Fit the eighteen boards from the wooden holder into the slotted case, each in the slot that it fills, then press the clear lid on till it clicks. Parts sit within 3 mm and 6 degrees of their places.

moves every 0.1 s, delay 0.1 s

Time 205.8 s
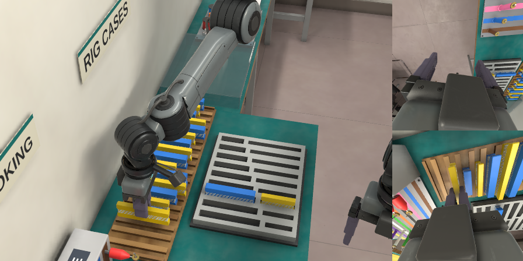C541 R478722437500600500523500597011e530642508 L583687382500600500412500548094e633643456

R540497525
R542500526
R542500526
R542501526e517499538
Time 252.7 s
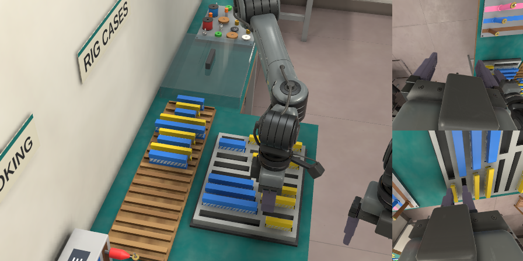C541 R542722443500600500523500597024e541644528 L583687382500600500412500548094e633643456

R463500531
R463500531
R463501531
R463501531
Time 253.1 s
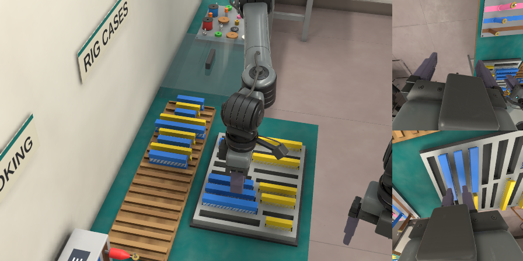C541 R526722457500600500523500597024e542643541 L583687382500600500412500548094e633643456

R463500530
R463500530
R463500531
R464500531
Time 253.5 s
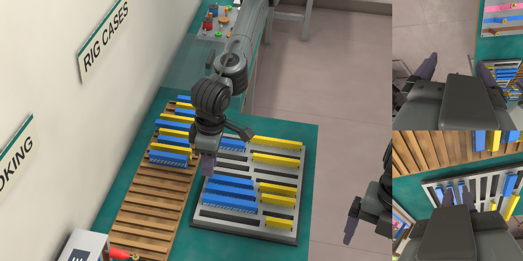C541 R509722470501600500523500597024e548640547 L583687382500600500412500548094e633643456

R463500530
R463500530
R464501529
R471510524e502501493
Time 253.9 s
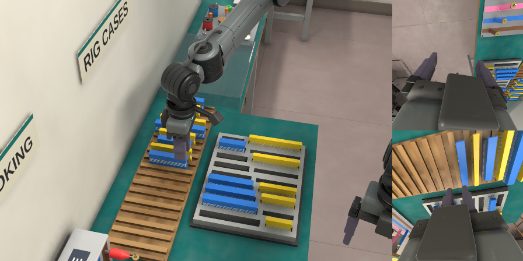C541 R493722484501600500523500597024e554640545 L583687382500600500412500548094e633643456

R480518516
R490513508
R497504502
hold
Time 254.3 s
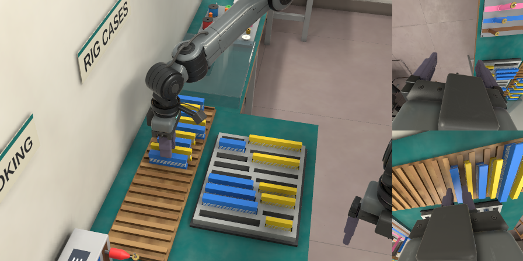C541 R488727488501600500523500597024e553640543 L583687382500600500412500548094e634643456

hold
R500509500
R500517500
R501516500
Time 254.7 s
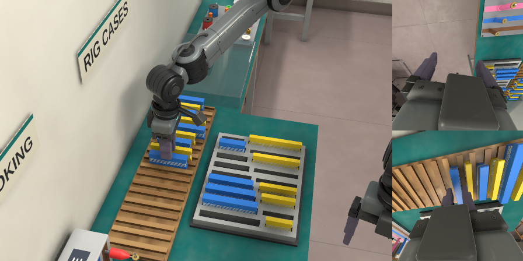C541 R488731489500600500523500597024e552641542 L583687382500600500412500548094e634643456

R500511500
R500506500
hold
hold
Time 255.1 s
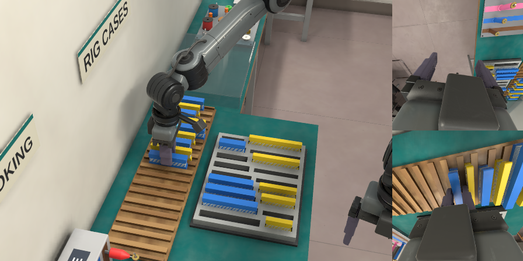C541 R488734489500600500523500597024e551641541 L583687382500600500412500548094e633643456

R500500500500500500476
hold
hold
hold
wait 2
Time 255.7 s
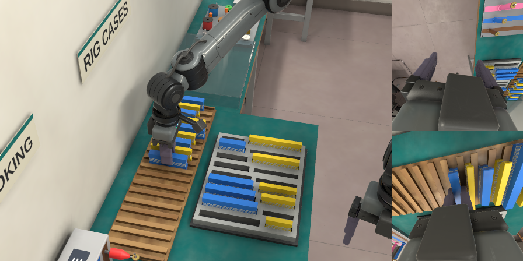C541 R488734489500600500523500597017e551641541 L583687382500600500412500548094e633643456

R501498500
R501490500
R501481500
R502474499
R507472498
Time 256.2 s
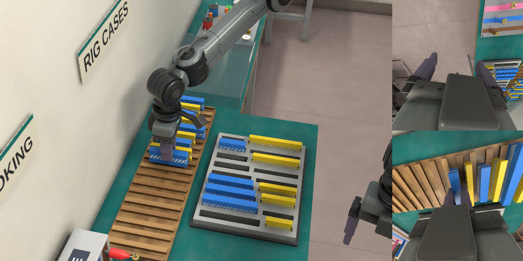C541 R488728488500600500523500597017e553640543 L583687382500600500412500548094e633643456

R521480493
R535490488
R544496485
R548499484
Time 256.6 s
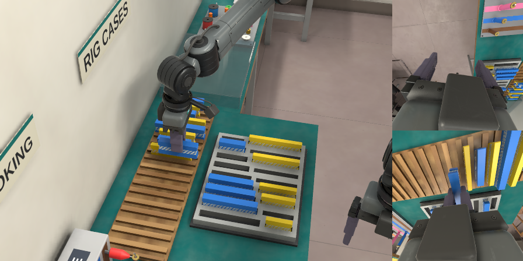C541 R500721485500600500523500597017e554638552 L583687382500600500412500548094e633643456

R549500483
R548501484
R542505486
R533511489
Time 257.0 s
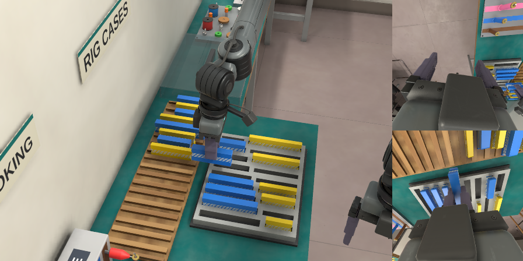C541 R521721477500600500523500597017e548637557 L583687382500600500412500548094e633643456

R520516493e498503495
R508518497
R501512499
R501504499
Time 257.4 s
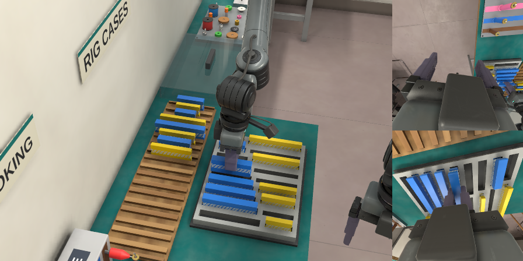C541 R528728475500600500523499597017e548638555 L583687382500600500412500548094e633643456

hold
hold
R499501501
R500504500
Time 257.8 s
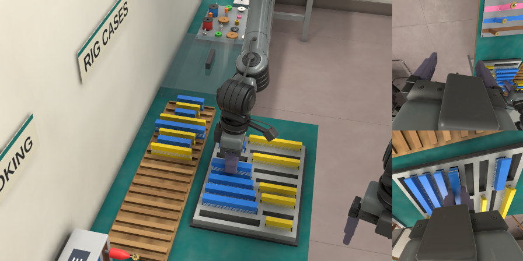C541 R528728475500600500523500597017e549638554 L583687382500600500412500548094e633643456

R500508500
R500510500
R500510500
R500508500500500500510
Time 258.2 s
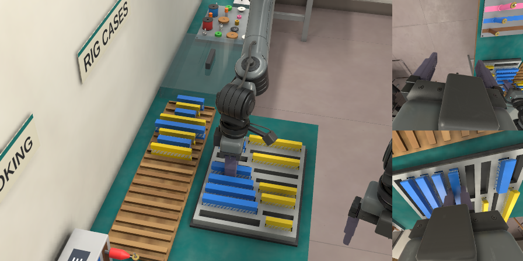C541 R528732475500600500523500597017e550639553 L583687382500600500412500548094e633643456

R500505500500500500507
hold
hold
hold
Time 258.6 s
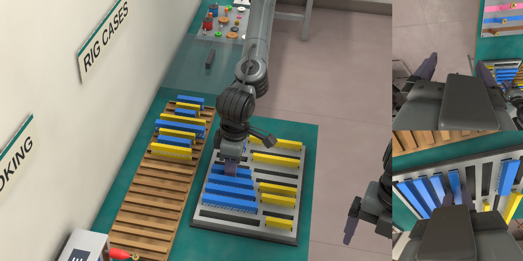C541 R528734475500600500523499597026e550639552 L583687382500600500412500548094e633643456

hold
R500498500
R500489500
R498479501500500500494
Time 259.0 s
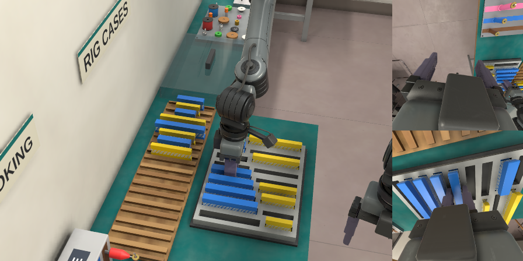C541 R528732475500600500523500597024e549638553 L583687382500600500412500548094e633643456

R491474505
R482476510
R470485515
R460495521
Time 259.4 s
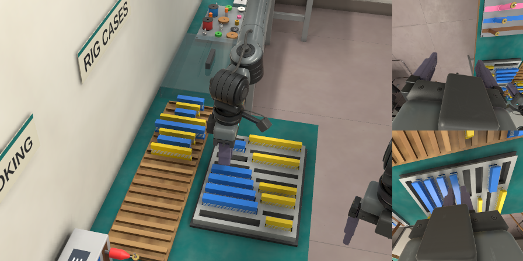C541 R520722479500600500523500597018e550636558 L583687382500600500412500548094e633643456

R456499524
R456500525
R456500524
R457501523500500501500
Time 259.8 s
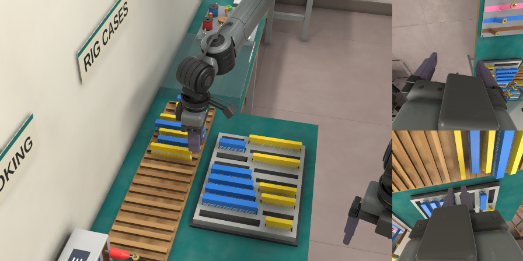C541 R501722490501600500523500597018e559636552 L583687382500600500412500548094e633643456

R466510519
R477518513
R488513506
hold
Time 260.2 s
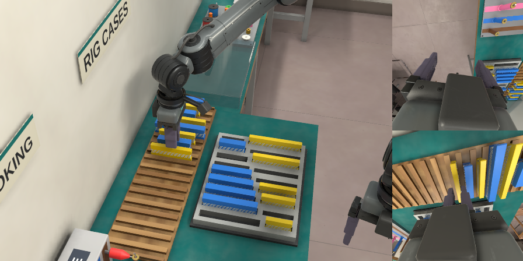C541 R490727496500600500523500597018e558638546 L583687382500600500412500548094e634643456

hold
hold
R500509500
R499517500e492502499
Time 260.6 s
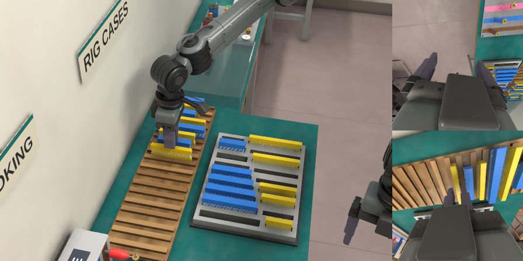C541 R490729496500600500523500597018e557639546 L583687382500600500412500548094e633643456

R499516500e492502499
R500511500e495502499
R500506500
R500502500
